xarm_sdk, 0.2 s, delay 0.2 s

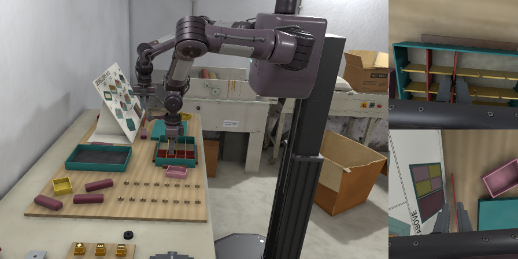R 584 -340 79, 0 0 -100, -100 -2 0, 13. L 428 33 35, 0 0 -100, 0 -100 0, 8. Base. Camera 390 1134 592, -4 -92 -38, -100 2 6
right.set_servo_cartesian([583.9, -339.6, 79.3, -179.9, 0.0, -88.9])
right.set_gripper_position(97)
left.set_servo_cartesian([428.3, 33.2, 35.1, 179.9, 0.0, 0.2])
left.set_gripper_position(65)
base.move(0.0, 0.0, 0.0)

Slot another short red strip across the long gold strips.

right.set_servo_cartesian([583.9, -339.5, 79.2, -179.9, 0.0, -88.9])
left.set_servo_cartesian([428.4, 33.3, 57.0, 179.9, 0.1, 0.1])
left.set_gripper_position(129)
base.move(0.0, 0.1, 0.0)
